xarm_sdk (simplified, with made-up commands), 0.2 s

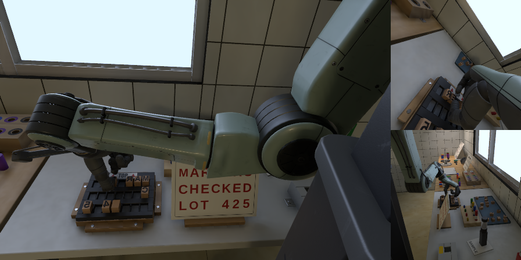R 140 452 42, 3 -22 -97, 96 26 -3, 10, tips 22 36 129, 24 76 131, 8 53 85, -13 49 77. Base. Camera -239 199 470, 83 14 -54, 22 -97 8
arm.set_servo_cartesian([139.6, 452.0, 41.8, -178.5, 12.9, 105.6])
arm.set_gripper_position(74)
arm.move_thumb(21.6, 35.7, 129.0)
arm.move_index(23.8, 76.3, 130.8)
arm.move_middle(7.8, 53.2, 85.5)
arm.move_ring(-13.3, 48.6, 76.7)
base.move(0.0, 0.0, 0.0)

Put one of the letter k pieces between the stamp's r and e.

arm.set_servo_cartesian([151.1, 456.4, 54.6, -178.9, 11.9, 104.0])
arm.set_gripper_position(71)
arm.move_thumb(21.7, 35.0, 129.0)
arm.move_middle(7.8, 52.5, 89.5)
arm.move_ring(-13.3, 48.1, 78.6)
